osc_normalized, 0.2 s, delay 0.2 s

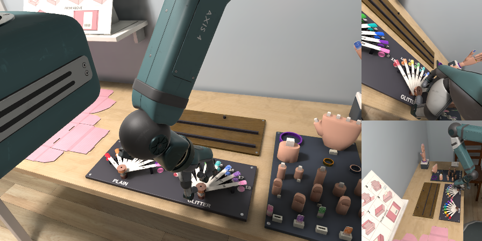R 298 -138 843, -9 -15 -98, 95 -30 -5, 15, tips 17 26 106, 17 68 108, 7 44 74. Base. Camera -45 -256 1273, 76 33 -56, 34 -93 -9

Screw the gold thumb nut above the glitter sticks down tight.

[0.002, -0.002, -0.032, -0.016, -0.003, -0.001, 0.68, 0.000, 0.000, 0.000, 0.000, 0.000, 0.000, 0.000, 0.000, 0.000, 0.000, 0.000, 0.000]
